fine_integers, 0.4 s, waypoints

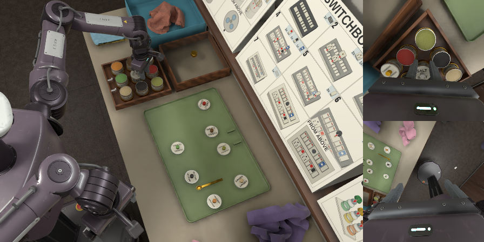R 334 -80 491, 0 0 -100, -48 -88 0, 110. L 245 645 79, 3 -1 -100, -30 -95 0, 30. Base. Camera 503 -262 1327, -5 48 -87, 99 12 1
33388,-7972,49082,30425,-7752,7,11000,24479,64486,7875,30999,-4789,497,2956,0,0,0

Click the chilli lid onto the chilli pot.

33445,-7989,49060,30429,-7753,0,11000,40264,59753,8273,30698,-4631,2638,2956,5,-4,1
